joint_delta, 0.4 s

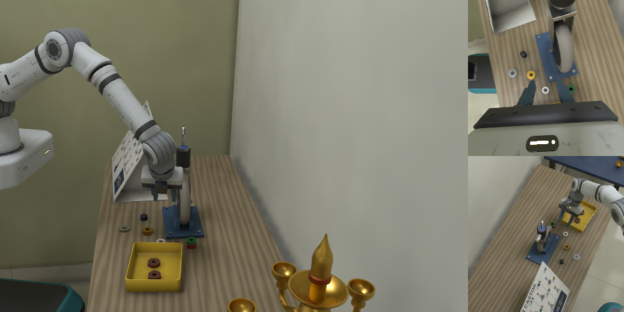R joints 24 54 78 29 66 46, 646 -150 155, -3 50 -87, 100 7 0, 43. Torso joints 513. Camera 893 -1371 767, -4 93 -36, 100 7 6

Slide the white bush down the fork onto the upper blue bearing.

R517584500534417464500
